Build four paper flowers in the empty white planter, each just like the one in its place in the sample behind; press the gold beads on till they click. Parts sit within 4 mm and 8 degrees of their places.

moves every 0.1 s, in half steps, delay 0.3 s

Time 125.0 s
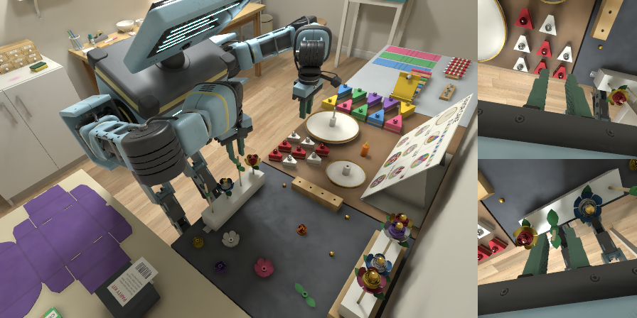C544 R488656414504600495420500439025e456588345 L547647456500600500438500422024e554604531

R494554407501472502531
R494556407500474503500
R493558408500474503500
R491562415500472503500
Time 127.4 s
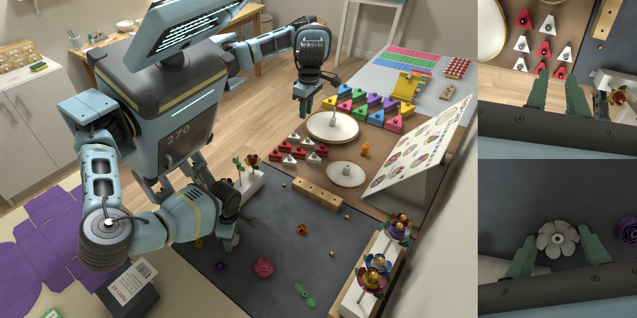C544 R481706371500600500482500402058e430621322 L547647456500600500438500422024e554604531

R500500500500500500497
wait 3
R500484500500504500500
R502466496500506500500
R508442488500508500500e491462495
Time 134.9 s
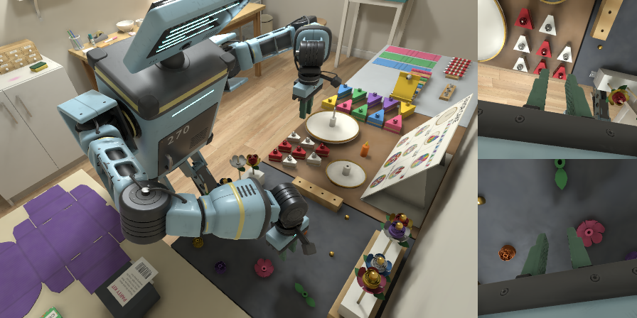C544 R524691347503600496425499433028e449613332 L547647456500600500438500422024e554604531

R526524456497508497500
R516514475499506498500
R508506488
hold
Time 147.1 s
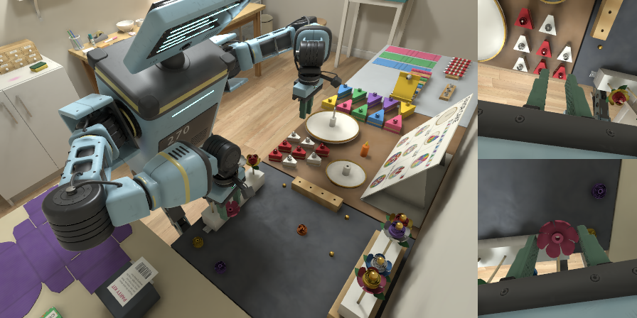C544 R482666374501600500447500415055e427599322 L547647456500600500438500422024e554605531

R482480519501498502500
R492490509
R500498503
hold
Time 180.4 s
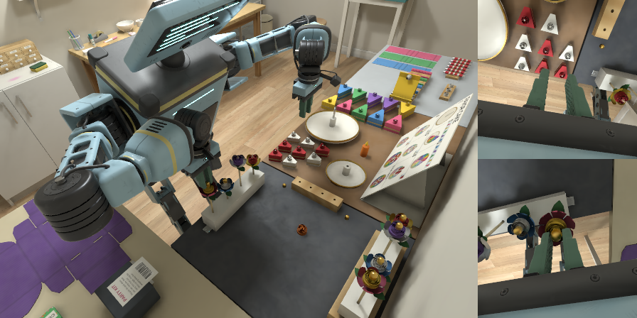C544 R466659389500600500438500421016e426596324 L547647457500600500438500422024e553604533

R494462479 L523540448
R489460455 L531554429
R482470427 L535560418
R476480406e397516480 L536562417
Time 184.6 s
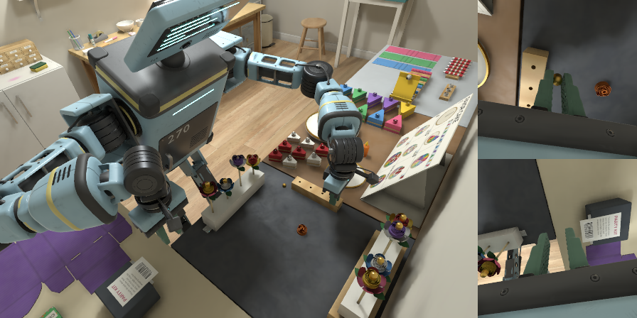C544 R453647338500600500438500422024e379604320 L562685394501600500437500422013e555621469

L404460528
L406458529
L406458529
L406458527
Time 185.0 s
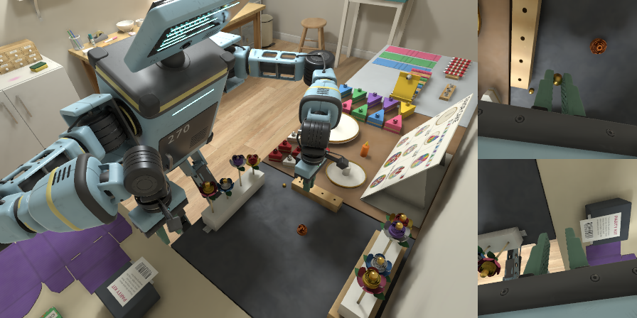C544 R453647338500600500438500422024e379604320 L542676400500600500438500422013e557615474

L406458527498500501500e492470483
L404458528e491464482
L404458528
L409460527
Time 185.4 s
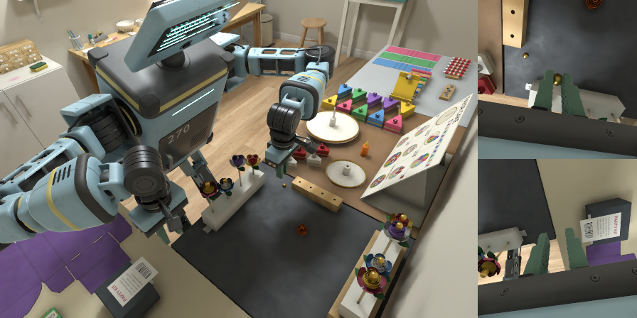C544 R453647338500600500438500422024e379604320 L521666407500600500438500422013e557610474

L419466524
L432470521
L453478515
L473488508
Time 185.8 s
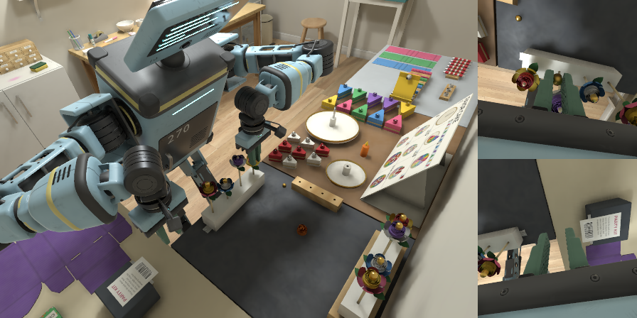C544 R453647338500600500438500422024e379604320 L500657413500600499438500422013e554603469

L487496503
L496498501
hold
hold
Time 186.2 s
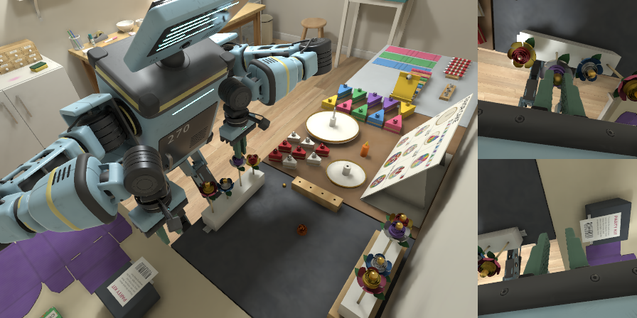C544 R453647338500600500438500422024e379604320 L491654416500600500438500422013e551599463

L495504504
L491508508
L491510508
L494510505
L497508503
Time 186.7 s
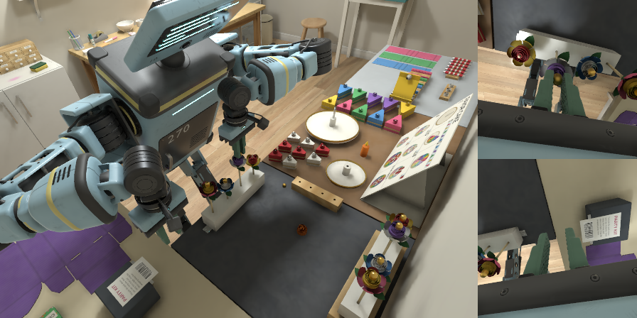C544 R453647338500600500438500422024e379604320 L491654416500600500438500422013e551599463

L500508500
L500508500
L500508500
hold
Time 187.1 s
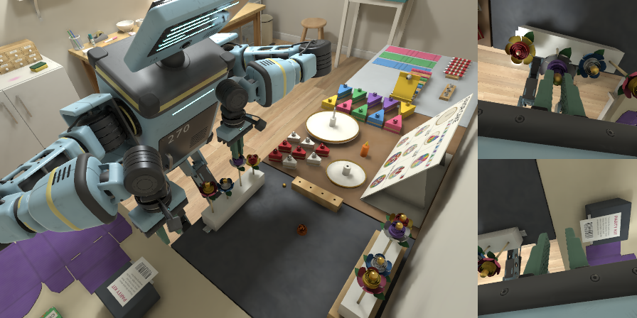C544 R453647338500600500438500422024e379604320 L489656417500600500438500422013e551600462

L500502500
hold
hold
L500508500e500498500
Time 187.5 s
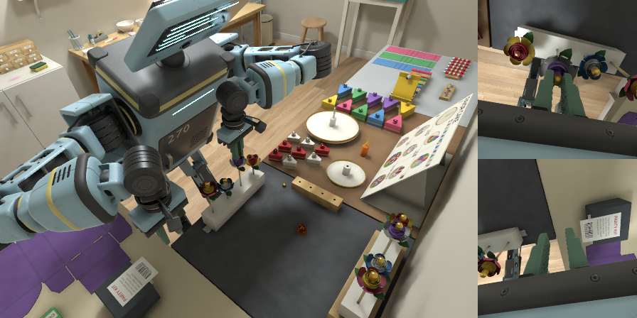C544 R453647338500600500438500422024e379604320 L489657417500600500438500422013e551601462

L500514500
L500518503
L501524502
L501522502
hold
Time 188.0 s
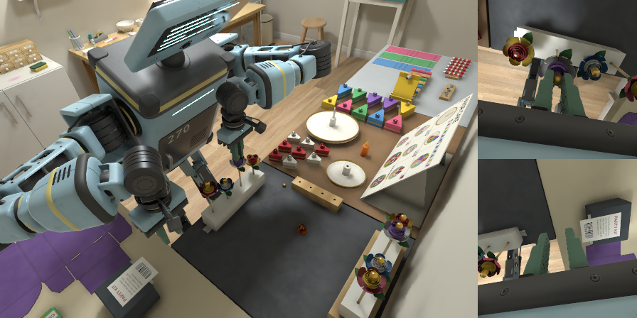C544 R453647338500600500438500422024e379604320 L489658417500600500438500422013e551600462

hold
hold
L503510503
L503500503
L501498502
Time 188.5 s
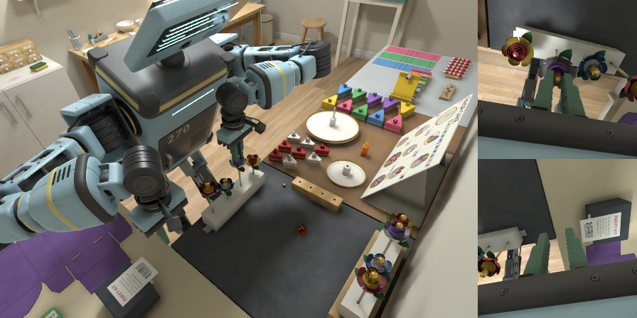C544 R453647339500600500438500422024e379604320 L489658417500600499438499422013e551601462

L500498500500500500510
L500498500500500500503
hold
hold
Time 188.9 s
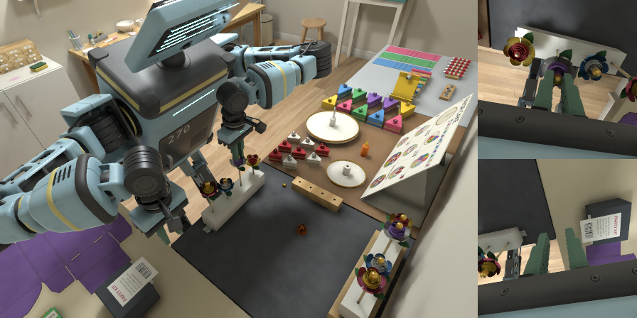C544 R453647338500600500438500422024e379604320 L489658417500600500438500422013e551601462

hold
hold
L499486498500500500508
L500472500
L507464502500502500500
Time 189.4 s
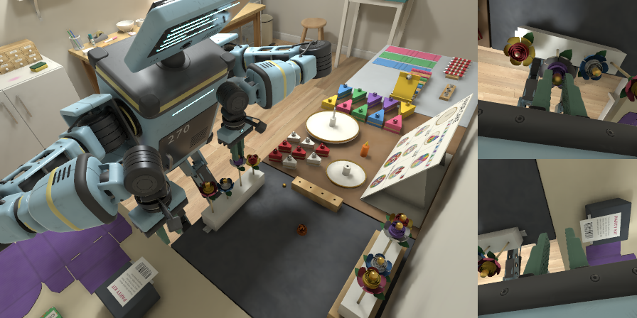C544 R453647338500600500438500422024e379604320 L489658417500600500438500422016e551601462

L519468505500506500500
L540496509500508500500
L556528512500508500500
L565554514502510499500e527536553
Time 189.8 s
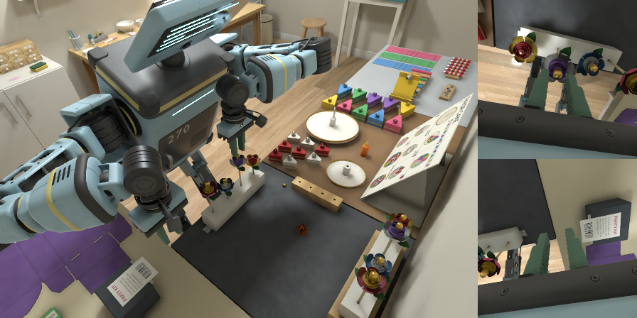C544 R453647338500600500438500422024e379604320 L490651418500600500437500423024e551598463

L569568516502510499504e525542557
L569574516500510500500e522546559
L568574517500510500500
L568574515500510500500
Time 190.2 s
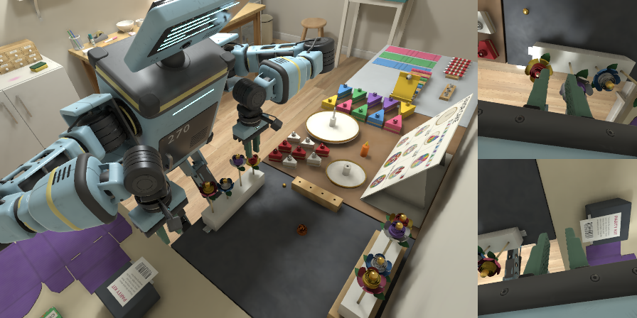C544 R453647338500600500438500422024e379604320 L503659420500600500432500427024e556602473

L565576514500510500500
L560578514500508500500
L553580511499508498500
L537578508499510498500
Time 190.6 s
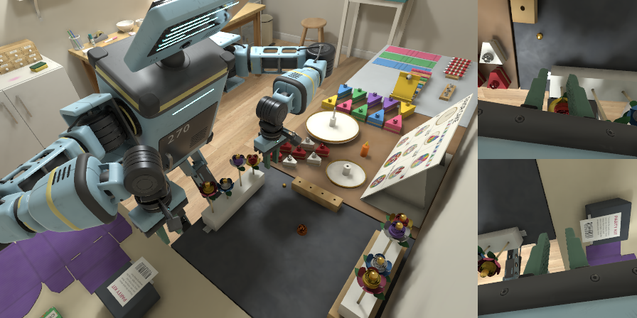C544 R453647338500600500438500422024e379604320 L518675424500600500426500433028e560613486

L523566507500510500500
L510546502500508500500e498516501
L503528500
L500512500499502498500
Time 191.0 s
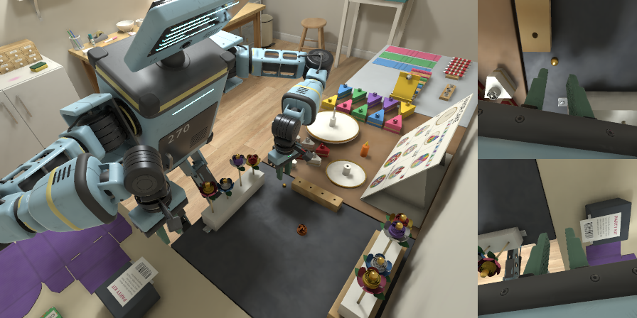C544 R453647338500600500438500422024e379604320 L528693426500600500422500438028e561622494

L500504500
hold
hold
L500516500501500502495
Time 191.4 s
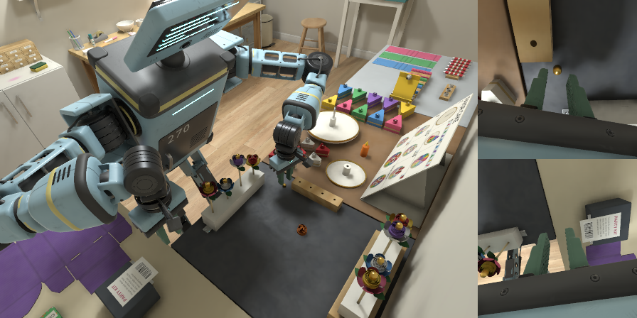C544 R453647338500600500438500422024e379604320 L529698427500600500420500441028e560625494

L500532500
L500534500
L500526500
L500516500
hold
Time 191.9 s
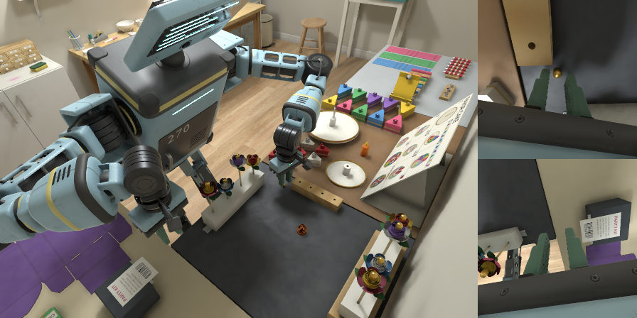C544 R453647338500600500438500422024e379604320 L529702427499600500420500441023e560627494

L500500500
L500500500499500498477
hold
hold
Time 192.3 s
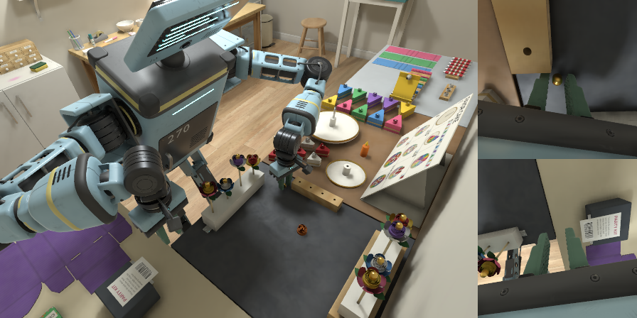C544 R453647338500600500438500422024e379604320 L529705426500600500420500440023e560629493

hold
hold
hold
L500484500500496500500
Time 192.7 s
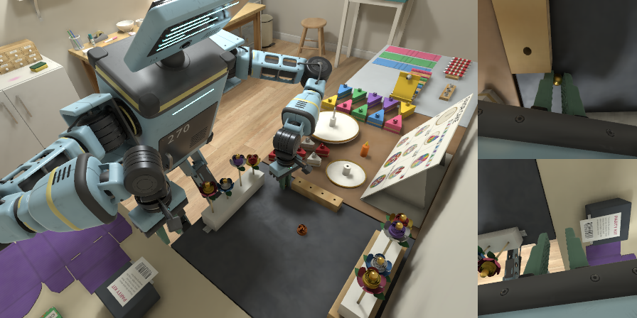C544 R453647338500600500438500422024e379604320 L529705426500600500420500440013e560629493

L500462500500494500500
L496434501500490500500
L487412500501486502500
L471402503503486500500e505450493
L454406504502488499500e502448480
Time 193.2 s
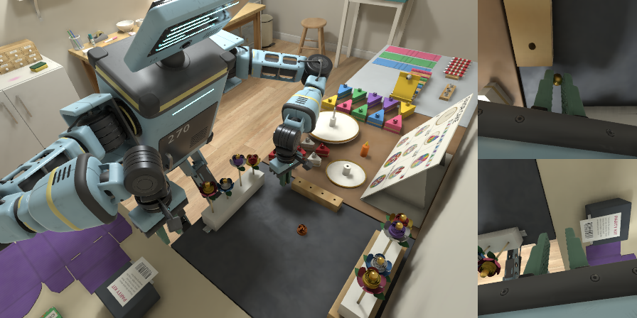C544 R453647338500600500438500422024e379604320 L529699426500600500422500438013e560627494

L434416504500488500500e500454474
L422430509501486502500e496464463
L422444509501486502500e493468457
L432458508500488500500
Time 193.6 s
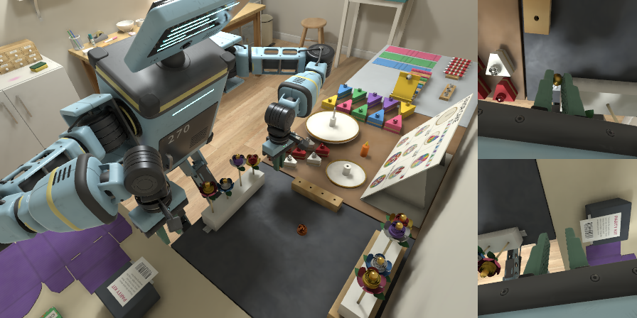C544 R453647338500600500438500422024e379604320 L521679427501600500428500430013e561617493

L453470505500490500500
L471484503501492502500
L487492500
L496498501
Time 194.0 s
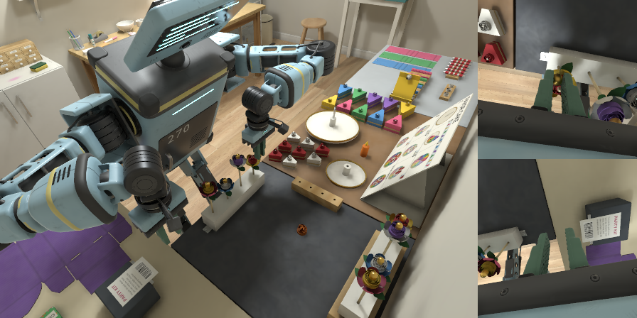C544 R453647338500600500438500422024e379604320 L505667429501600500435501424013e560609484

hold
hold
L494504505
L489508509
L491510508
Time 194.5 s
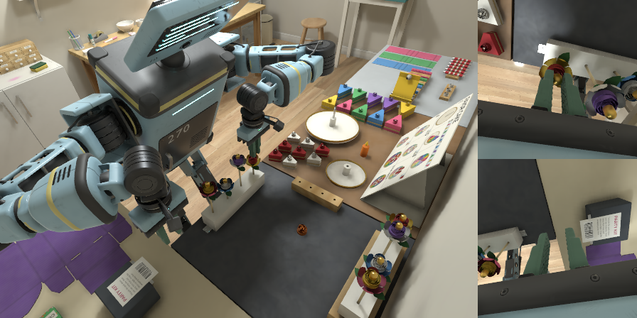C544 R453647338500600500438500422024e379604320 L503666429500600501438500422013e559608481

L494510505
L497508503
L500508500
L500508500
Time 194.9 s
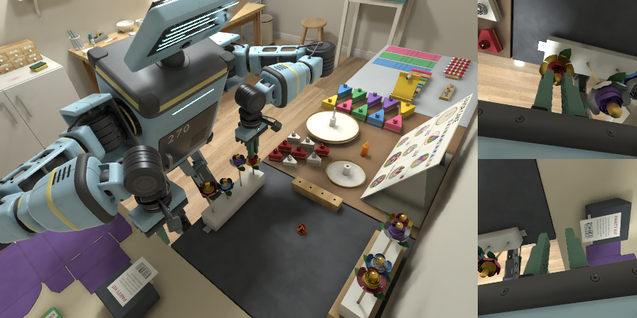C544 R453647338500600500438500422024e379604320 L501667430500600501438501422013e559609480

L500508500
hold
L500502500
hold
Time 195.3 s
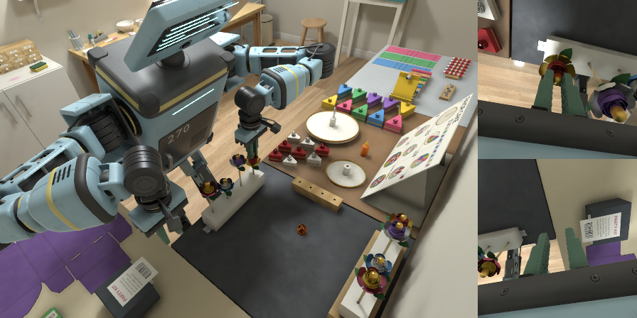C544 R453647338500600500438500422024e379604320 L501669431500600501438500422013e559610480

hold
L503502500
hold
L503508500
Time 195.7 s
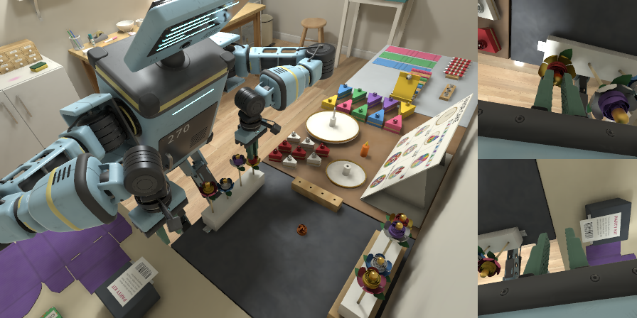C544 R453647338500600500438500422024e379604320 L501670431500600501438500422013e559611480

L501514502
L501516502
L501522502500500500500
hold
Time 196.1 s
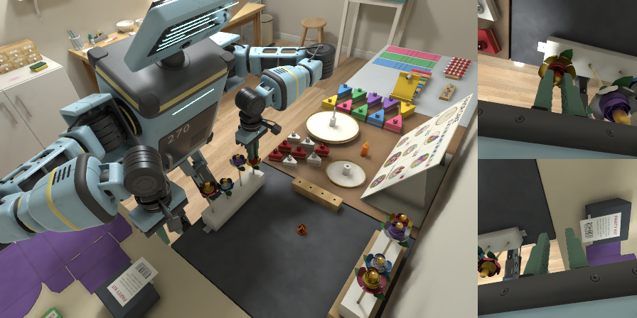C544 R453647338500600500438500422024e379604320 L501670431500600500437500422013e559611480

L500522503
hold
hold
L501510504
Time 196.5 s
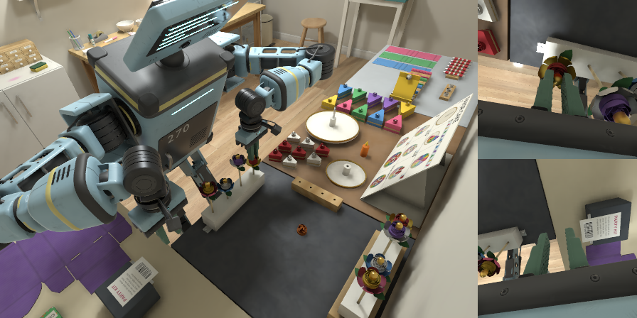C544 R453647339500600500438500422024e379604320 L501671430500600499438500422013e559612481

L501500504
L501498502
L500498500500500500510
L500498500500500500503
hold
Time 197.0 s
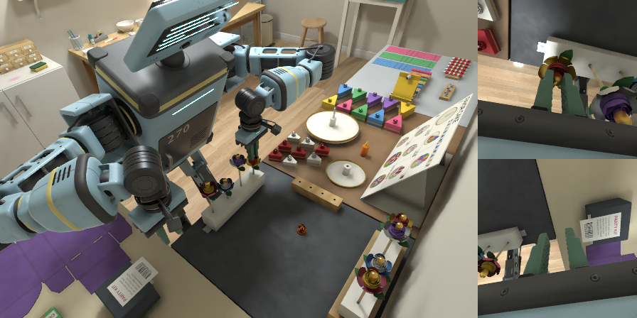C544 R453647338500600500438500422024e379604320 L501670431500600500437500422013e559612481

hold
hold
hold
L500484500500500500508
